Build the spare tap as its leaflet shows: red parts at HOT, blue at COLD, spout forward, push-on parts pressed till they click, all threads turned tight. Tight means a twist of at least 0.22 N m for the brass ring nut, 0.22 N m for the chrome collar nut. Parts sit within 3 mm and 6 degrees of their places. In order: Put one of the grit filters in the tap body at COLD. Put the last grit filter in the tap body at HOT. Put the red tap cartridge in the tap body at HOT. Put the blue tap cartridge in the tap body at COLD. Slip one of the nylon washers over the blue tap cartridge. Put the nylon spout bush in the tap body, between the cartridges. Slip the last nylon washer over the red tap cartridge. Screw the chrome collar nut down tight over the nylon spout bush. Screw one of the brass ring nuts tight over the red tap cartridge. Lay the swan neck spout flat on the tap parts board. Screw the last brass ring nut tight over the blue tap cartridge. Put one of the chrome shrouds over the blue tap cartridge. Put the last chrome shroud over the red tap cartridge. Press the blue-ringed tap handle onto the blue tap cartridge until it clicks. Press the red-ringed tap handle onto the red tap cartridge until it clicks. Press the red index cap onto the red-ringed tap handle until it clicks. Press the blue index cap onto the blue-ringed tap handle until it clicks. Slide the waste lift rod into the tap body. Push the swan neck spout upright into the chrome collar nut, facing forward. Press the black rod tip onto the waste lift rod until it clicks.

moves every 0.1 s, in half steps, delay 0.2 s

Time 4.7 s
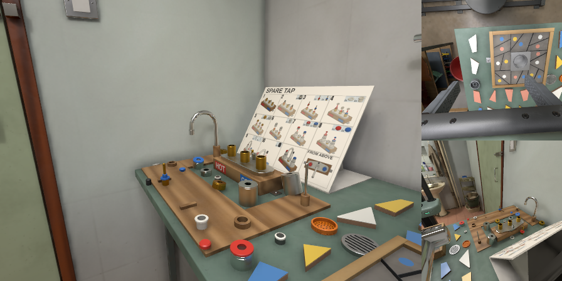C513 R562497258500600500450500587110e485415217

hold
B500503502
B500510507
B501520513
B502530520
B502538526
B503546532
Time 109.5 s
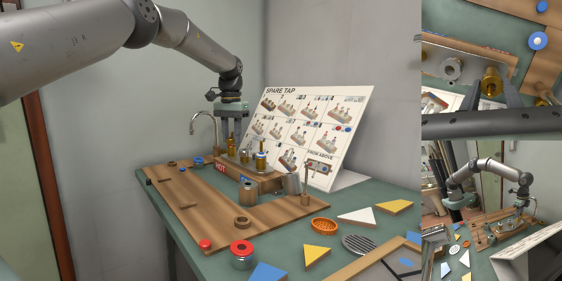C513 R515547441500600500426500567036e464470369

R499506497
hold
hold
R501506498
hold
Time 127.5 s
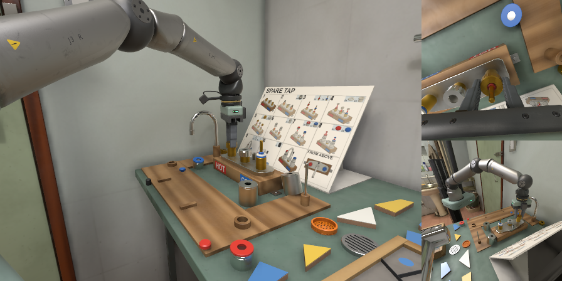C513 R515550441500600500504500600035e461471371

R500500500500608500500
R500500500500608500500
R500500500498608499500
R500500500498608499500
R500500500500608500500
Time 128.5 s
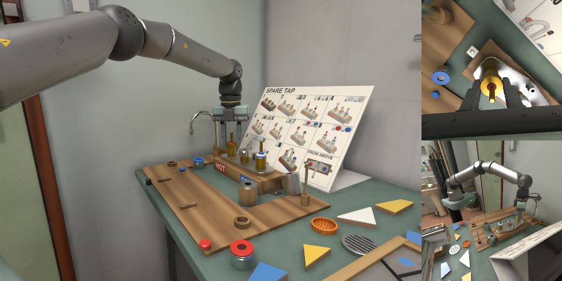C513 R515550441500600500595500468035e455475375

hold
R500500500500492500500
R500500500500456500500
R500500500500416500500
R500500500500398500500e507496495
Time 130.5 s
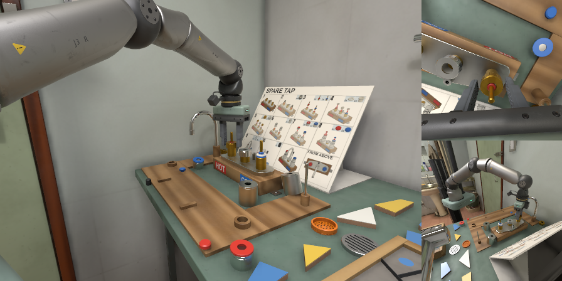C513 R515550441500600500408500540045e466470367

R498500499500394500500
R500500500500396500500
R500500500500396500500
R500502500500396500500
R500500500500396500500
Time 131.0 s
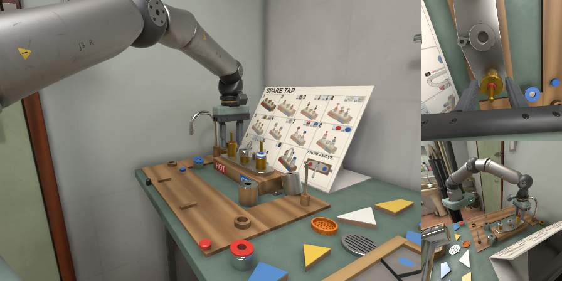C513 R515550441500600500417500444045e469470366

R500500500500396500500
R500500500501396498500
R500500500501396498500
R500500500500396500500
R500500500499400502500
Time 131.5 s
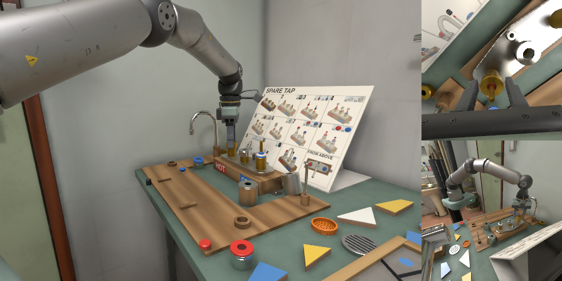C513 R515550441501600500503500400045e473470363

R500500500500424500500
R500500500500450500500
R500500500502474501500
hold
R500498500500500500500
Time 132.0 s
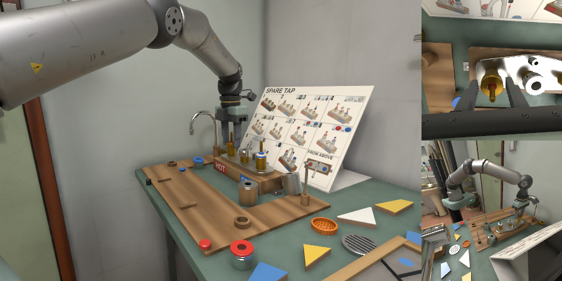C513 R515550441500600500560500420045e476471362

R499498502500500500481
R500500500
hold
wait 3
R500500500500546500500
R500502500500590500500
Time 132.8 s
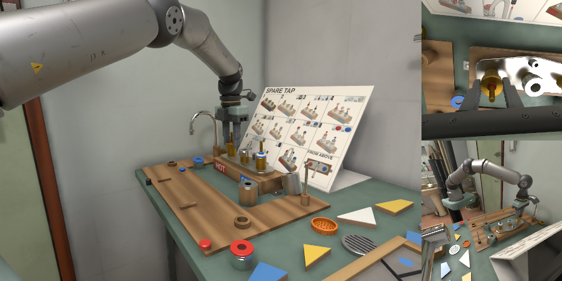C513 R515550441500600500562500421035e476471361

R500502500500602500500
R500502500500604500500
R500502500500604500500
R500502500500604500500
R500502500500604500500
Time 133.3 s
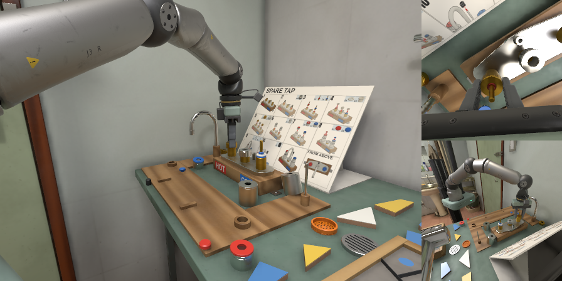C513 R515550441500600500492500400035e473470363

R500502500500604500500
R500502500500604500500
R500502500500604500500
R500502500500604500500
R500502500500604500500
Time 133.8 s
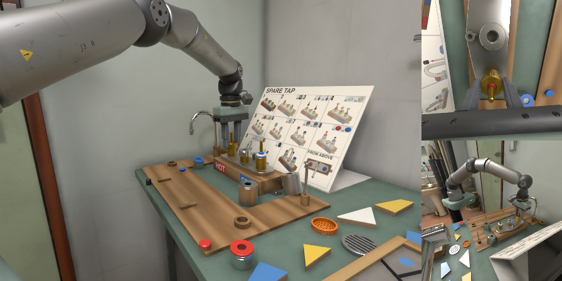C513 R515550441500600500408500462035e469470366

R500502500500604500500
R500502500500604500500
R500502500500604500500
R500502500500600500500
R500502500500578500500
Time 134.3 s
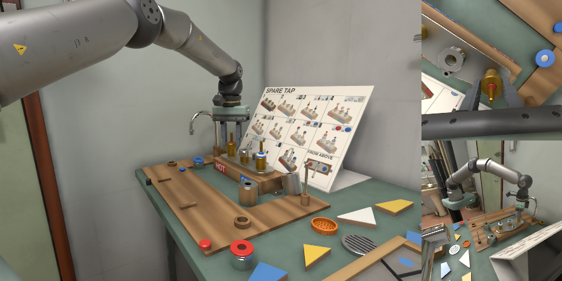C513 R515550441500600500413500549035e465470368

R500502500500554500500
R500500500500540500500
R500500500500536500500e490504508
R500500500500536500500
R500500500500536500500
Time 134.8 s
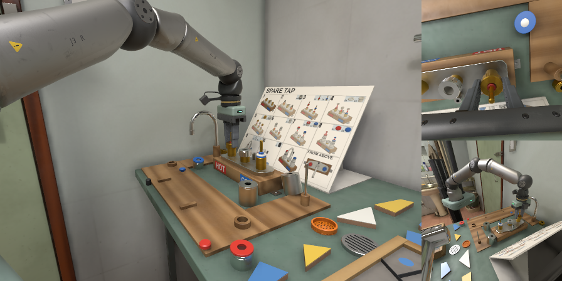C513 R515550441500600500463500593035e463471370

R500500500500536500500
R500500500500536500500
R500500500500536500500
R500500500500534500500
R500500500500536500500
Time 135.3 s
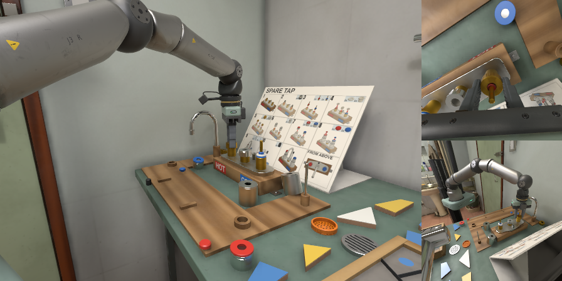C513 R515550441500600500497500600035e461471371

R500500500500538500500
R500500500500536500500
R500500500500536500500
R500500500500498500500
hold
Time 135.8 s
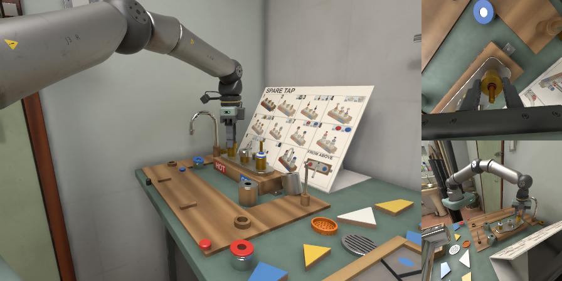C513 R515550441500600500530500596035e460472372

hold
hold
hold
R500500500500504500500
R500500500500510500500
R500500500500512500500
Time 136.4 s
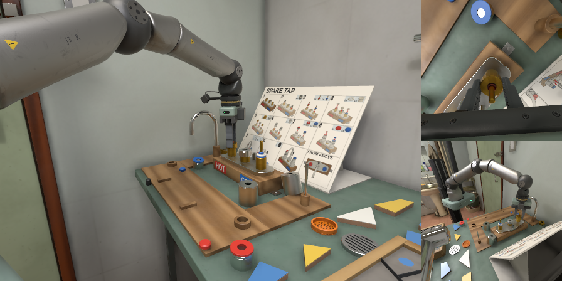C513 R515550441500600500530500595035e460472372

hold
hold
R500500500500504500510
hold
hold
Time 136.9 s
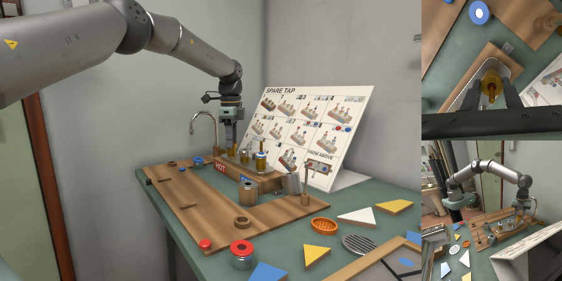C513 R515550441500600500534500594040e460472372

hold
R500484500
R500464500
R500444500
R499436502501502503500
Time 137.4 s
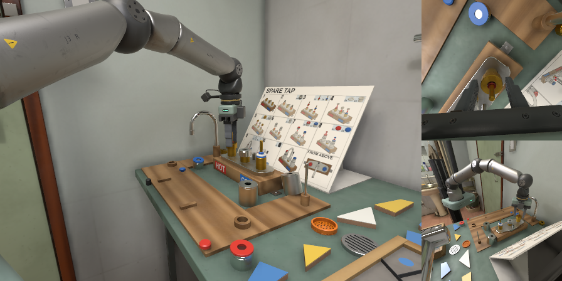C513 R515548441500600500535500594045e460472372

R495446520506514513500
R490466536513526526500
R489484542518534533500
R485494545523538536485
R484502546527538537500
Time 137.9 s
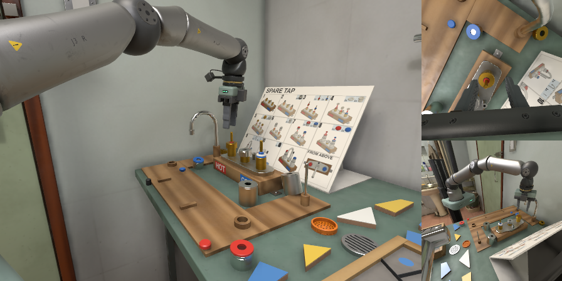C513 R513535446488599507548499588045e465473370

R487504546530540536500
R487504546532540533500
R487506546534540529500
R487508541534536525500
R489510535531532518500
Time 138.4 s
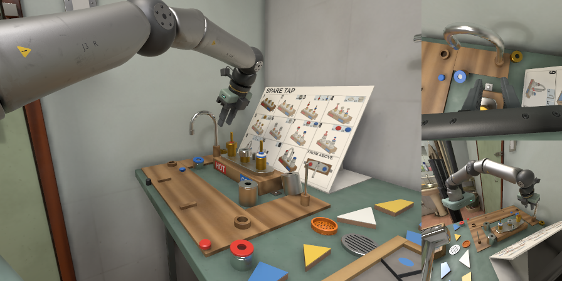C513 R509535459466584542577499564030e472474366

R491512527520520509500
R492510518509508505500
R496508511
R498504503
hold
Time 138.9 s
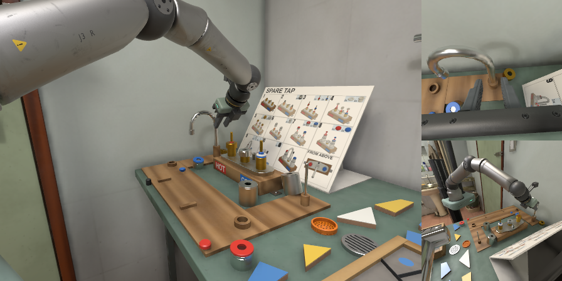C513 R507538467467569564588499547030e473468362

hold
R494510510
R488522521
R485530526499500502500
R486530524
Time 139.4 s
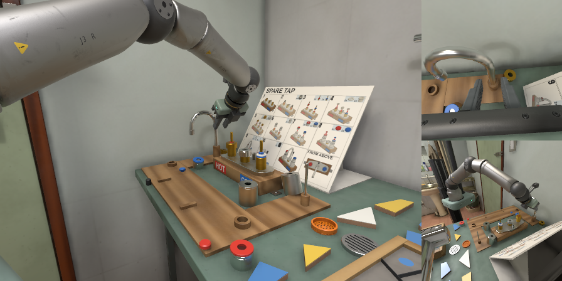C513 R506540468467569564588499547030e473469363

R491524520
R492514514
R497506505
hold
R500500500
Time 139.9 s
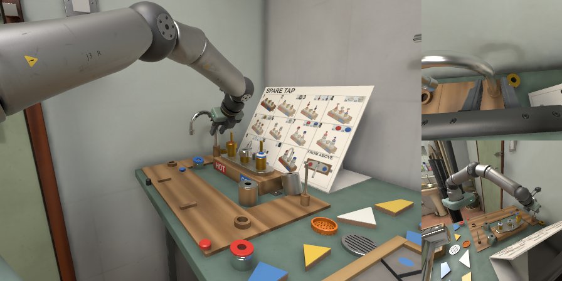C513 R503546474466569563588500547030e472476367

R500500500500500500477
hold
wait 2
R500498500
R500482500
R500462500
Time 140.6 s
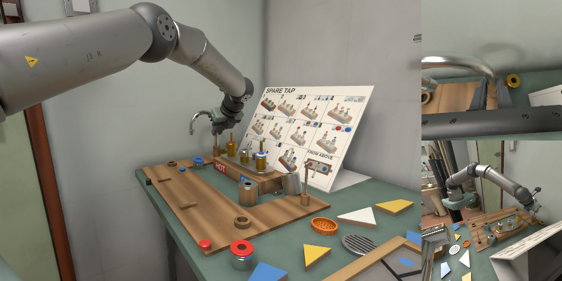C513 R503546474466569564588500547015e472477367

R500450500
R500448500
R500454500
R500466500
R502482501
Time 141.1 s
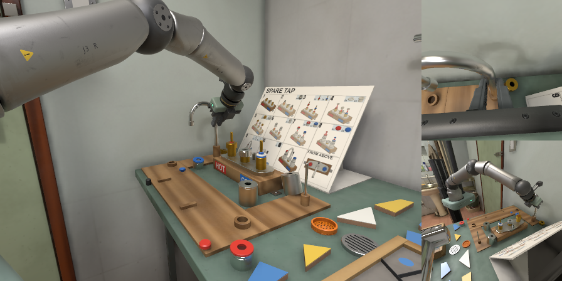C513 R503534474466569563588500547015e471472365

hold
hold
hold
R497488482
R493478461497500498500
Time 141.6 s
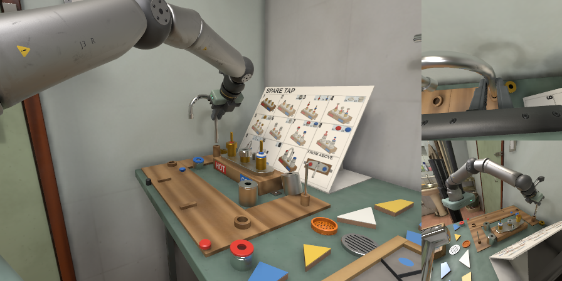C513 R503531474466570563588500547015e471471365

R487476435481492489500
R484486416461484480500e452448495
R483494407451482473500e441458502
R484502405449480468500e440464504
R486510406450480466500e437468505
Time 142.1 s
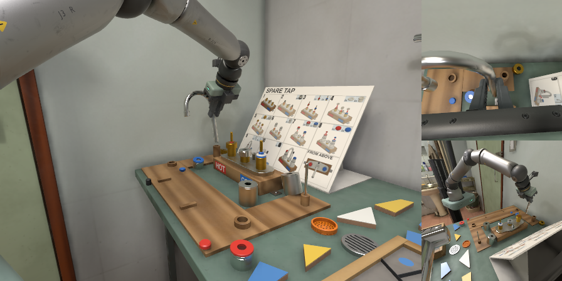C513 R500527458471583547585500553015e464458361

R485514408451480465500
R483522409452480463500
R485532410453480461500
R487542416454480459500
R487552423457480459500
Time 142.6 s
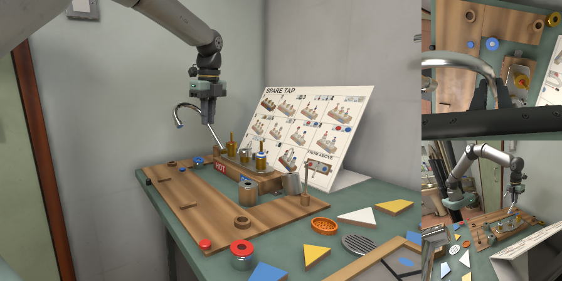C513 R496531432498600501573501568015e446449362

R489560436460480458500
R491566448464482458500
R493570464469482459500
R495570474471484462500
R496570484478488471500
